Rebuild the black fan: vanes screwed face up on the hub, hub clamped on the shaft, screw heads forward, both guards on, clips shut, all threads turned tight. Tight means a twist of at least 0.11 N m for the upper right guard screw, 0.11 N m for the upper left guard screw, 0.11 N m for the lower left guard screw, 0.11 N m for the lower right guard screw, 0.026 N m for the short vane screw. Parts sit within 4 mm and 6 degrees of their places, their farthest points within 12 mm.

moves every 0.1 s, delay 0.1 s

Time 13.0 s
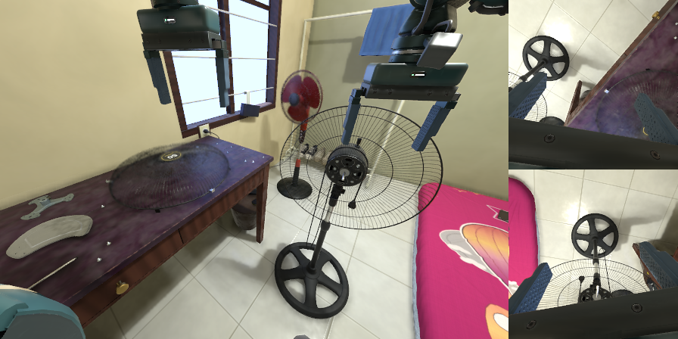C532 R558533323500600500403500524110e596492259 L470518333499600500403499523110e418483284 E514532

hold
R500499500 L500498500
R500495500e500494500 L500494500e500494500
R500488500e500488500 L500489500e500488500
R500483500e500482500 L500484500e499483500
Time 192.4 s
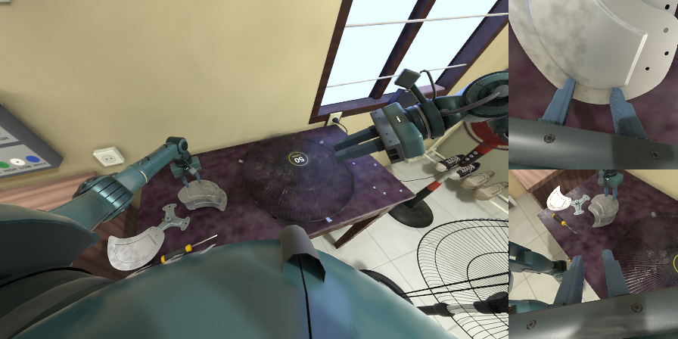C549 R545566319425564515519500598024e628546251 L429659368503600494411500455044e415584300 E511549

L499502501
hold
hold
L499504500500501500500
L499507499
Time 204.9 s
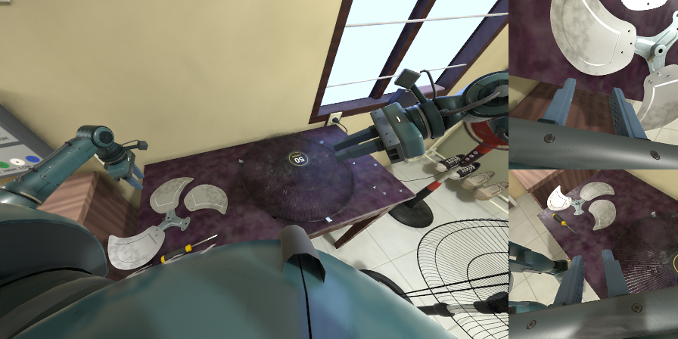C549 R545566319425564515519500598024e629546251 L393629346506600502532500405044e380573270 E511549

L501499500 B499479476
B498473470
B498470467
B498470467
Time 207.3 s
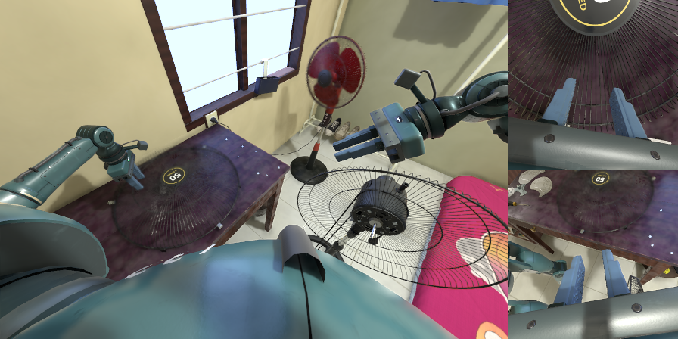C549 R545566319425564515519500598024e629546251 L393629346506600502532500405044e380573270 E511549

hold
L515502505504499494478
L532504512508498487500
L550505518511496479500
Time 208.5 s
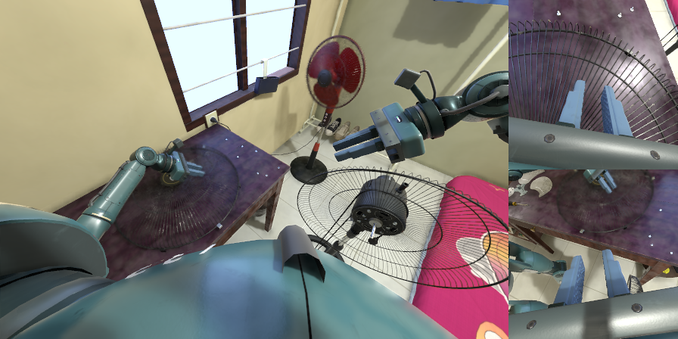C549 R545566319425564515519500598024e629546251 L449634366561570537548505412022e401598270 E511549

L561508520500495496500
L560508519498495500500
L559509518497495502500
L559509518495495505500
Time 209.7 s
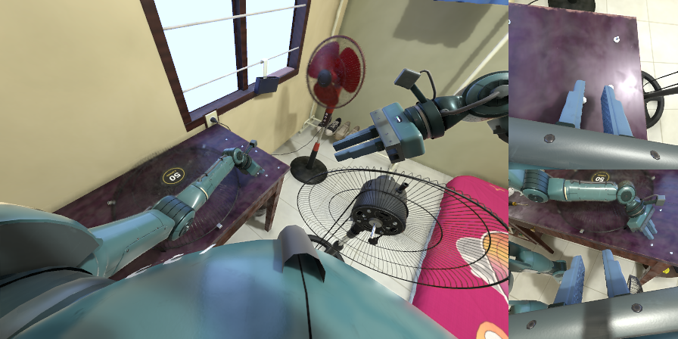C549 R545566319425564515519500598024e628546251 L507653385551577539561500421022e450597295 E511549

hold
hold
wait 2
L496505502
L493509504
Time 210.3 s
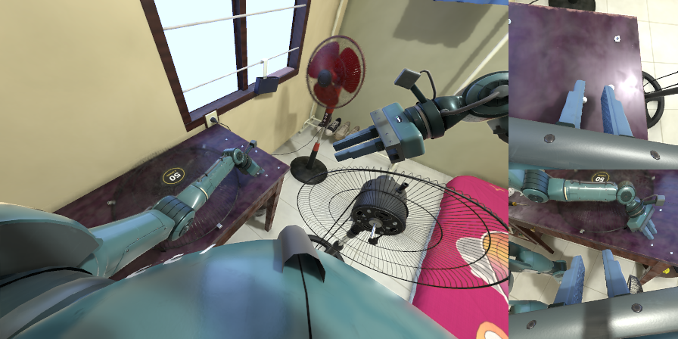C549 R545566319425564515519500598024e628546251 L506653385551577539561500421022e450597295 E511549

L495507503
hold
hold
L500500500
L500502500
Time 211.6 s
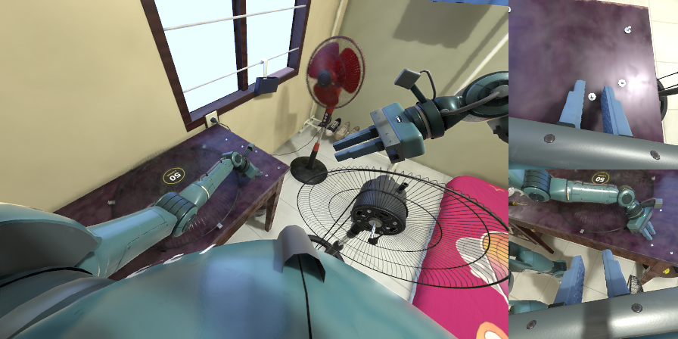C549 R545566319425564515519500598024e629546251 L505658386551576540561500421022e451596297 E511549

hold
hold
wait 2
L501498500
L501496500
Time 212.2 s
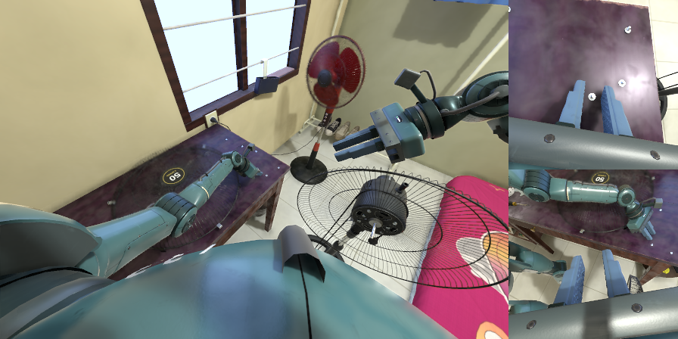C549 R545566319425564515519500598024e629546251 L505658386551577539561500421022e451596296 E511549

L500496500
hold
hold
hold
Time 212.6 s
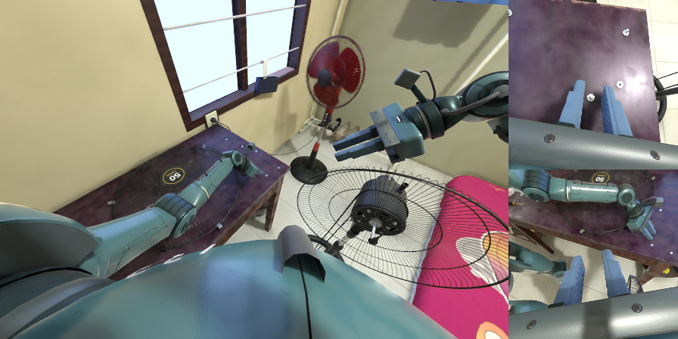C549 R545566319425564515519500598024e628546251 L505657386551577539561500421022e451596296 E511549

L500500500500500500478
hold
hold
hold
hold
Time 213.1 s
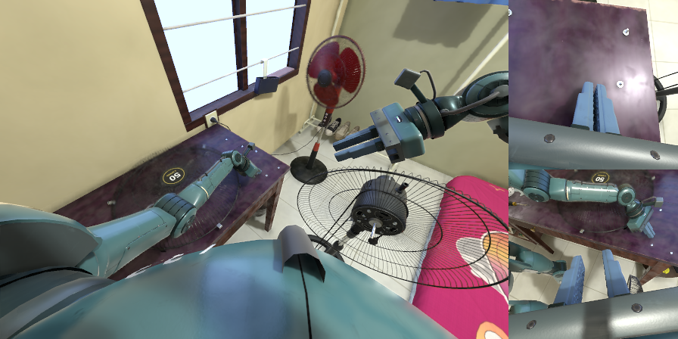C549 R545566319425564515519500598024e628546251 L505657386551577539561500421003e451596296 E511549

hold
hold
hold
R494503504503504499500 L500486500503503502500
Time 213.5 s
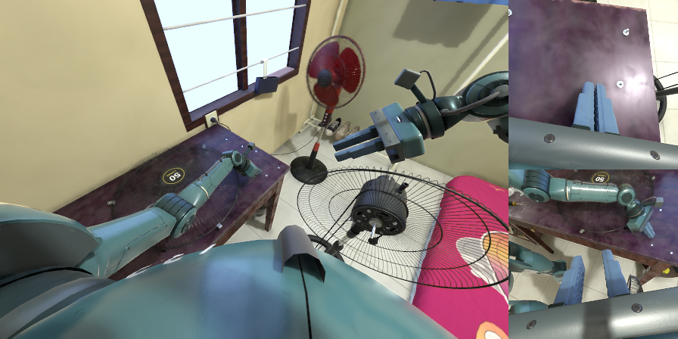C549 R545566319425564515519500598024e628546251 L505657386551577539561500421002e451596296 E511549

R488506509506507499500 L499472500506508505500
R482508513509511498500 L494469498511515509500
R478509517510514498500 L490475494514522513500
R474510518511514498500 L487481492517526515500
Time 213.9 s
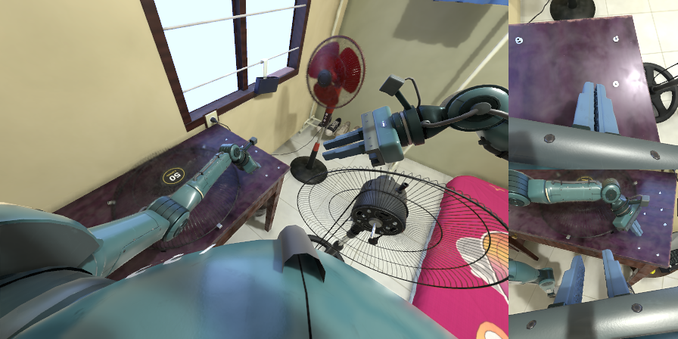C549 R541568323428564527529492595024e628546252 L504648385550577540551512415002e446598295 E511549

R473511518511512498500 L486484491518528515500
R473511517509510498500 L485487490519529514500e469498497
R473511517507509499500 L485487490519530514500e468495499
R472511516505506499500 L486487490519530513500
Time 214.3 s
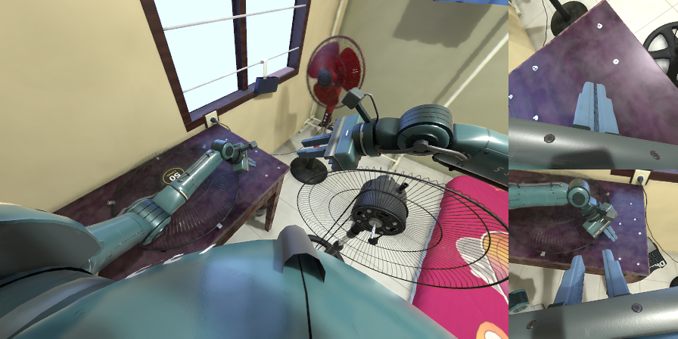C549 R528573331437560550546476586024e624548259 L497640381548577541503546411002e434598293 E511549

R472512516 L487486490518530512500
R472512515499499500500 L487486491519531511500
R472513514497497501500 L487486491519531509500
R471512513494494501500 L487486490519531507500
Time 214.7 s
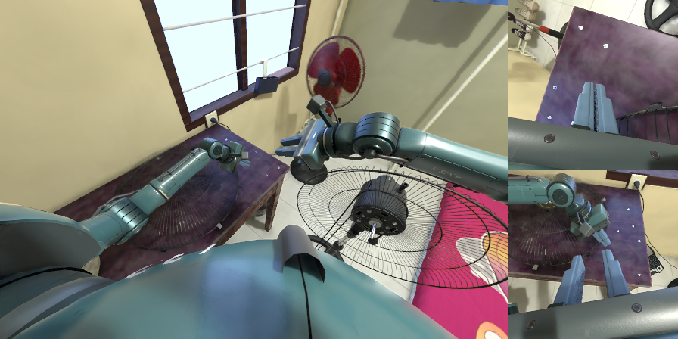C549 R516579338439559552547475584024e616552271 L492634376553575540458564436002e422596292 E511549

R470512512492490501500 L488485490520531506500
R471512512491488502500 L488485490521531504500
R472513511490487502500 L489485490522531502500
R473512510489487502500 L489485490522531500500
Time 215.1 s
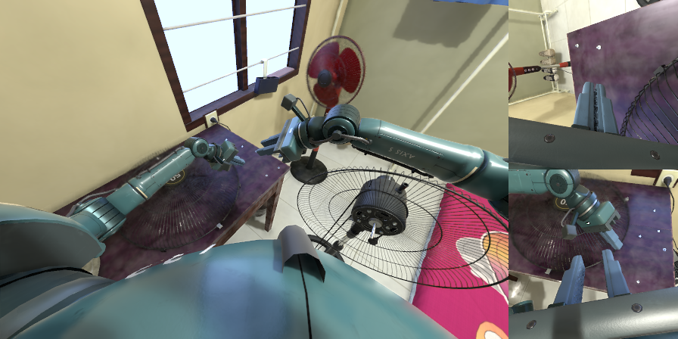C549 R503584343431563535535486593024e605554281 L487628371564568535433572482002e411592290 E511549

R472510510490488502500 L489486489523530498500
R472510511493492502500 L489486489524529496500
R472511512496495501500 L490485489525528495500
R472513512 L491484489526527492500
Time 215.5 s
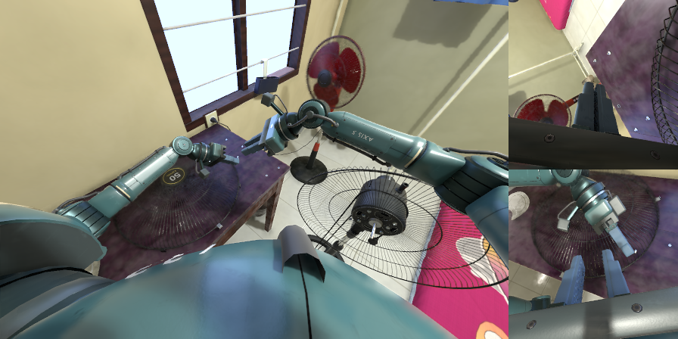C549 R491589348425564516521499598024e591558289 L482622366579556525439571535002e404590287 E511549

R472515512 L491485488526526490500
R473518510 L491485488527525488500
R475519508 L490485488527524487500
R479517505 L491484488528521485500
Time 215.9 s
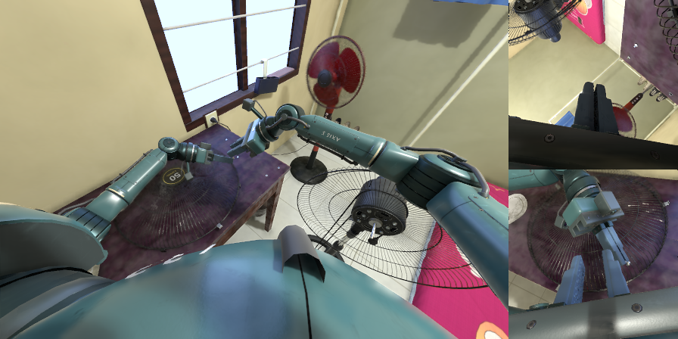C549 R481595352425564514519500598024e578561294 L479616362591539512465559573002e405592284 E511549

R484513503 L491483488528519483500
R492507502 L490484488528518482500
L489485489527517482500
L491488490523514484500
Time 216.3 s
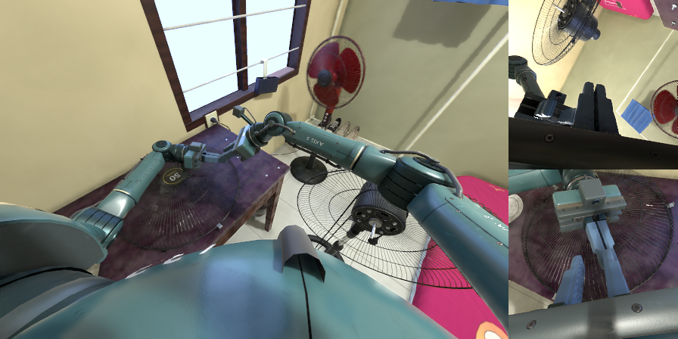C549 R474600353425564515519500598024e571563295 L474609357599512492505523597002e410595286 E511549

L494490492518510487500
L497494495510505493500
L499498498
hold
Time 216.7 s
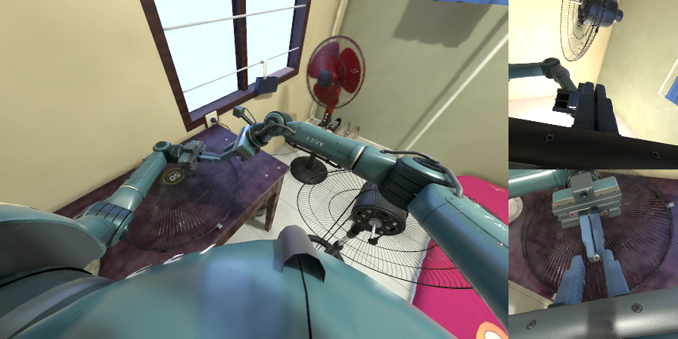C549 R474600353425564515520500598024e571563295 L471606354598500481519500598002e415594290 E511549

hold
R498503501500500500491
R497506502
R496508502
R497508502
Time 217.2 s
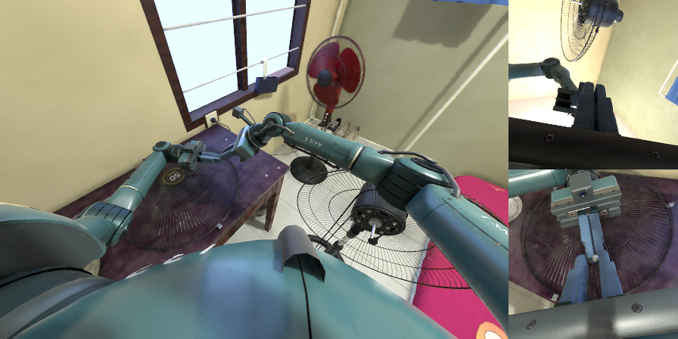C549 R474601354425564515519500598015e570564295 L471605354598500481519500598002e415594290 E511549

R498505501
hold
hold
hold
R499501500
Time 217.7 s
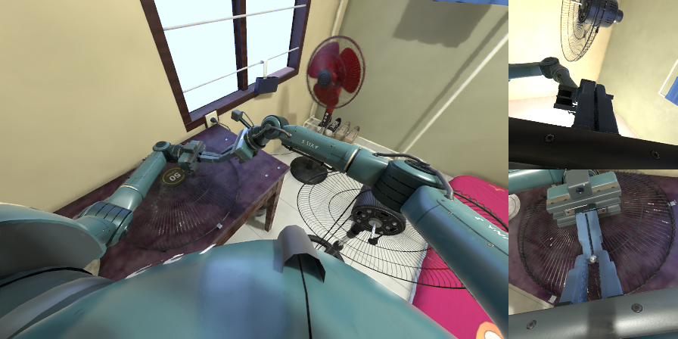C549 R473604354425564515520500598015e568565295 L471605354598500481519500598002e415594290 E511549

R497502501
R496503501
R497502501
R501500500
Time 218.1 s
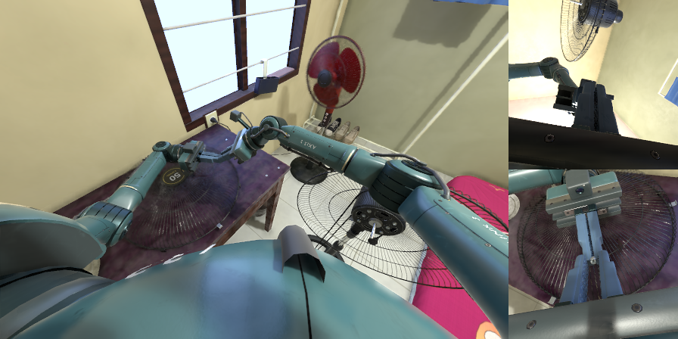C549 R472604354425564515519500598015e567565295 L471606354598500481519500598002e415594290 E511549

hold
hold
R500500500
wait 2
R501499500
hold
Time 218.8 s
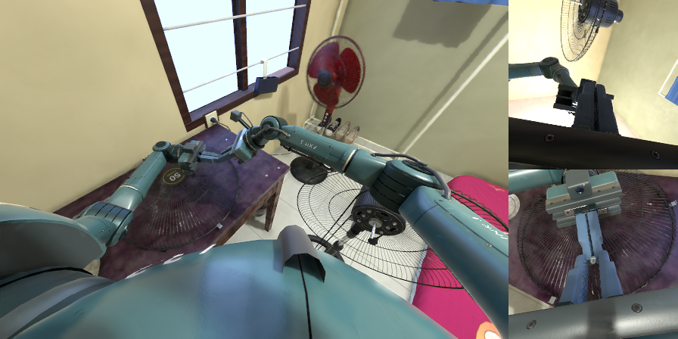C549 R472604354425564515520500598015e567565295 L471605354598500481519500598002e415594290 E511549

R501499501
hold
hold
hold
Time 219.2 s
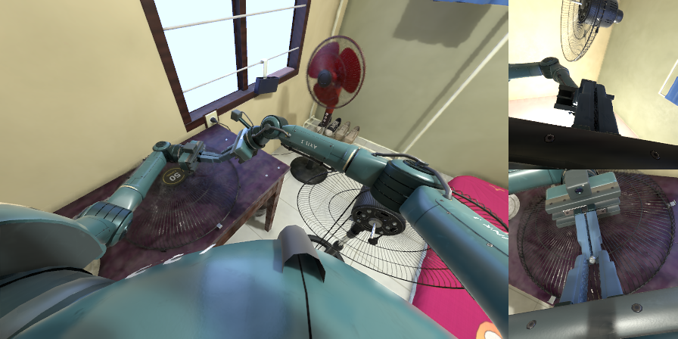C549 R472604355425564515520500598015e568565295 L471605354598500481519500598002e415594290 E511549

R500500500500500500492
hold
hold
R500500500
hold
R500500500500500500497
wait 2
L500500500500500500518
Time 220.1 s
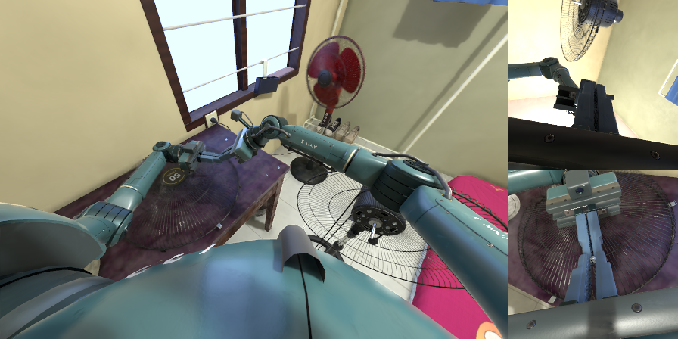C549 R472604354425564515519500598008e568565295 L471605354598500481519500598002e415594290 E511549

hold
hold
hold
hold
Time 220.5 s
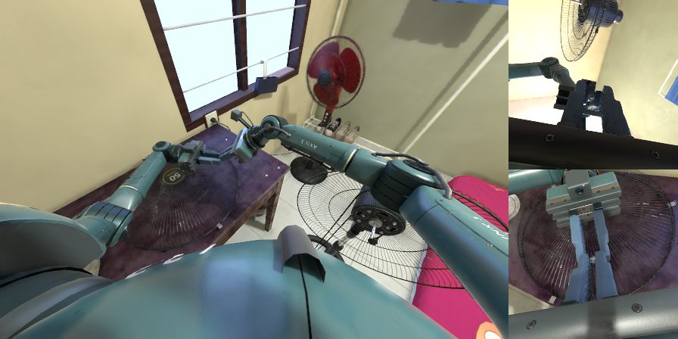C549 R472604355425564515519500598008e568565295 L471605354598500481519500598020e415594290 E511549

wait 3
B499501504
B497504514
B494507529
B490511545
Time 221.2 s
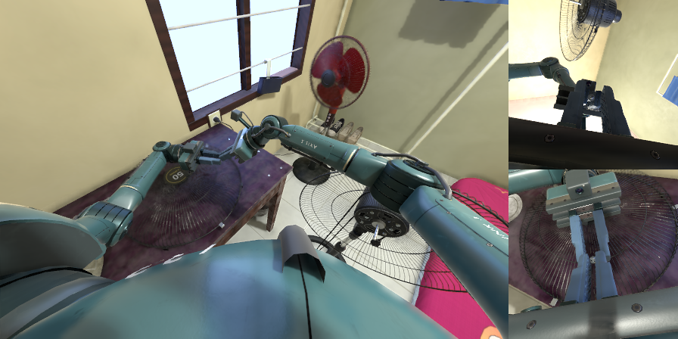C549 R472604354425564515519500598008e568565294 L471605354598500481519500598020e415594291 E511549

B487514558
B484517567
B483518572
B483518573
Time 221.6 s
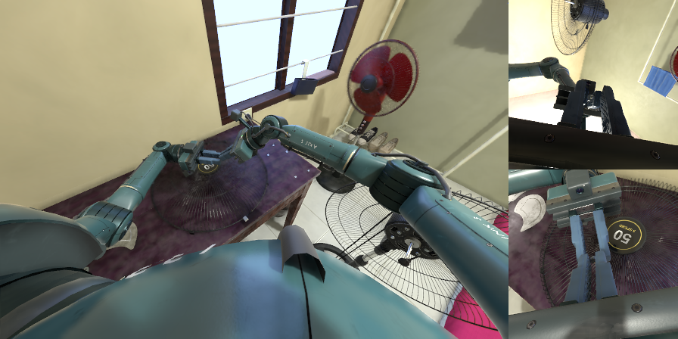C549 R472604354425564515519500598008e571565293 L471606354598500481519500598020e418594293 E511549

B484516570
B486515564
B488513555
B491510542
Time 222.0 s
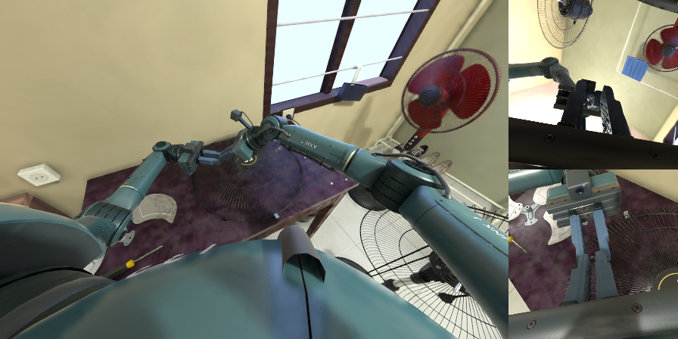C549 R472604354425565515519500598008e568565295 L471605354598500481519500598020e415594290 E511549

B494507527
B497503512
B500502506
B501504511
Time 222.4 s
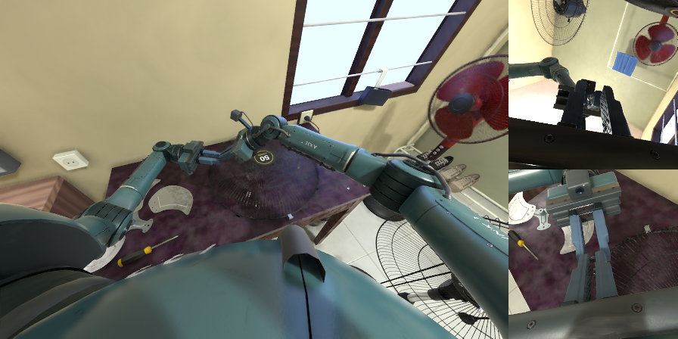C549 R472604355425565515520500598008e568565295 L471605354598500481519500598020e415594290 E511549

B501508522
B501512532
B501515541
B501517549
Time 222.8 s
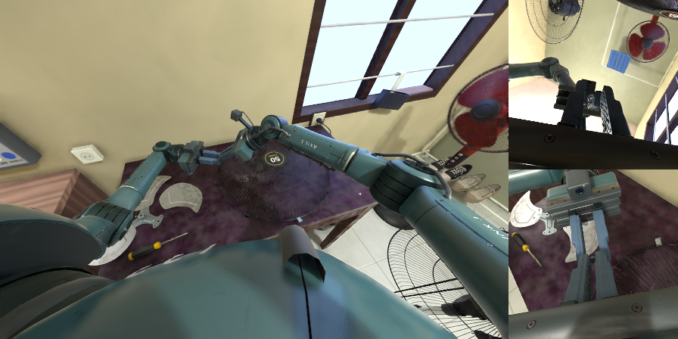C549 R472604355425564515519500598008e569565294 L471605354598500481519500598020e416594291 E511549

B500520557
B500523563
B501525569
B501526574
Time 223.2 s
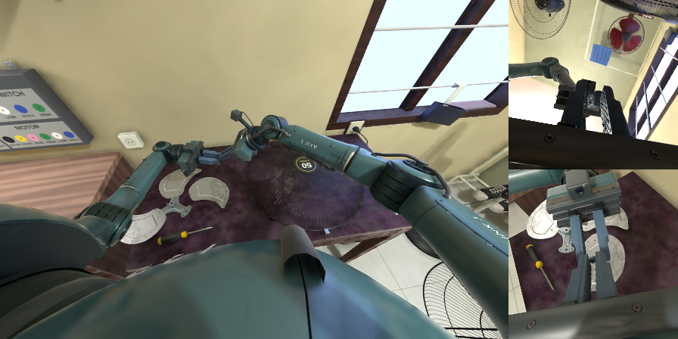C549 R472604355425564515519500598008e571565293 L471605354598500481519500598020e418594291 E511549

B501528578
B500529580
B500530583
B500530583
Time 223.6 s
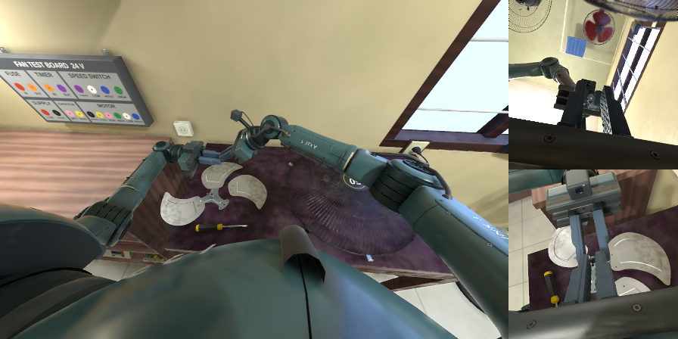C549 R472604354425565515519500598008e571565292 L471606354598500481519500598020e418594292 E511549

B501530584
B501529583
B501528580
B500527576
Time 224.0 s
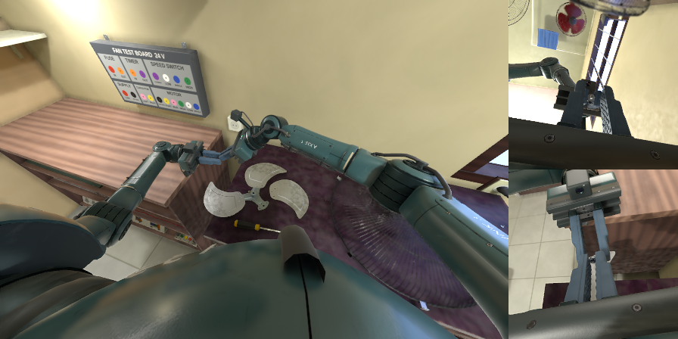C549 R472604354425565515519500598008e568565295 L471606354598500481519500598020e415594290 E511549

B500526572
B501524567
B501522561
B501519554
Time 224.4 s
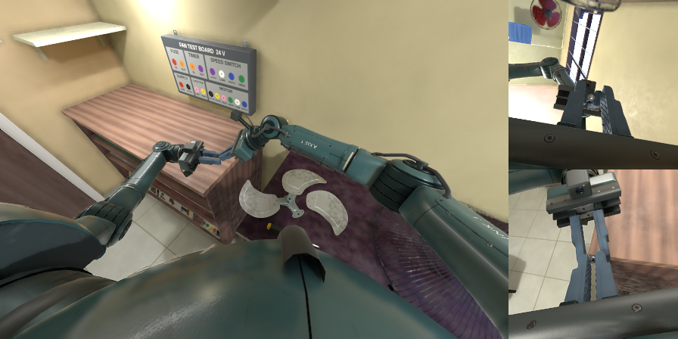C549 R472604354425565515519500598008e571565293 L471606354598500481519500598020e418594291 E511549

B501516546
B501513537
B501510528
B500507519
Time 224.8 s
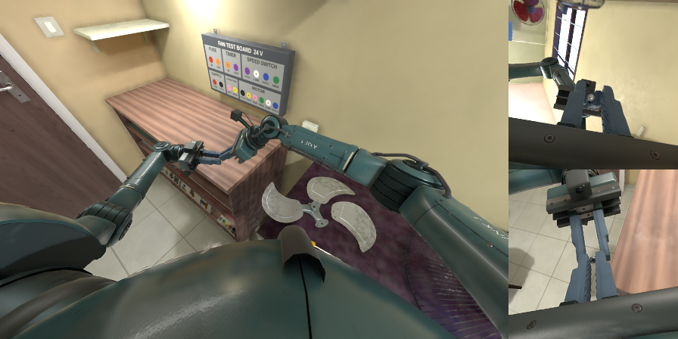C549 R472604354425565515519500598008e569565294 L471606354598500481519500598020e416594290 E511549

B500504510
hold
hold
hold
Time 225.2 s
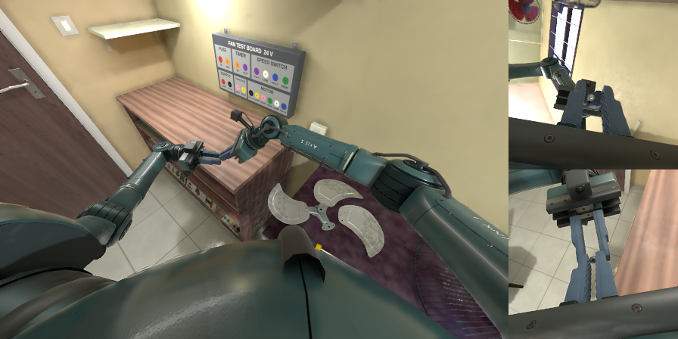C549 R472604355425565515519500598008e568565295 L471606354598500481519500598020e415594290 E511549

hold
hold
R509497499505496499500 L488500502501500500503
R521496497509491498500 L477501505504499502500
R536504495511487496500 L476502506513498507500
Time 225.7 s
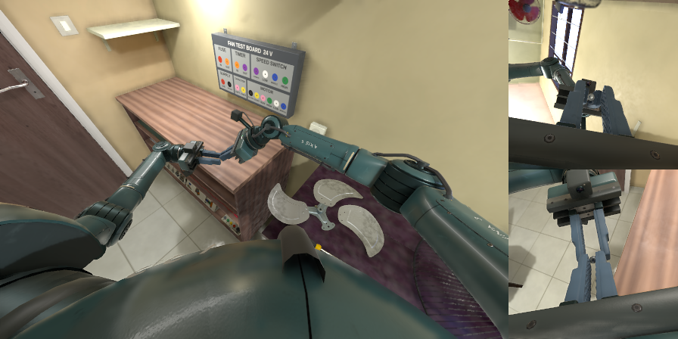C549 R474603354425565515517498598008e569565295 L469606354598500481519500598023e414594290 E511549

R547516493511484493500 L482504505523497511500
R553523492510480490500 L486504504529495513500
R554525492509477488500 L487504505531495514500
R554524493509476487500 L486505506531495515500
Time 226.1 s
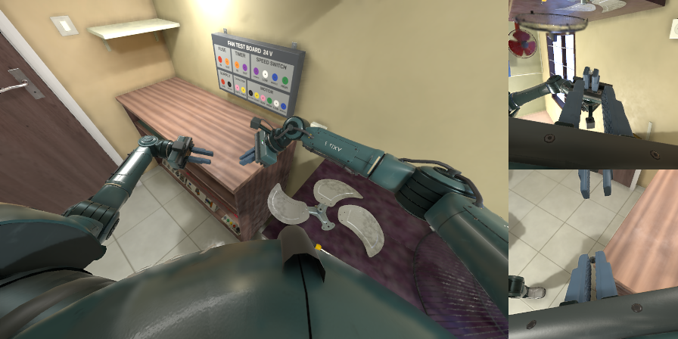C549 R492608352429570508494482598008e580566291 L461607356598518488516474595023e407592288 E511549

R555524493508477487500 L486504507531495515500
R556524493508477487500 L487504506531495515500
R555524493509476486500 L487503507530496516500e482497479
R555524494509476486500 L487503509529499518500e484495485
